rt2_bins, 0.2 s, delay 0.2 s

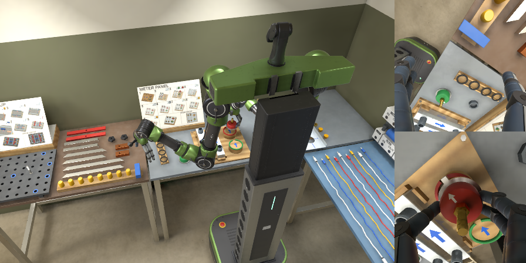R 481 -5 113, 0 -1 -100, -52 -86 0, 53, tips 0 -35 144, 12 35 146, -12 35 146. L 285 588 199, 0 -1 -100, 88 47 0, 126, tips 0 75 145, 12 -74 147, -12 -74 147. Base. Camera -915 551 1423, 71 -16 -68, -24 -97 -2

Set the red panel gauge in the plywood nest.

0 129 127 127 128 128 128 178 128 128 128 128 128 128 128 128 128 129 127 129 128 128 128 0 128 128 128 128 128 128 128 128 128 128 128 128
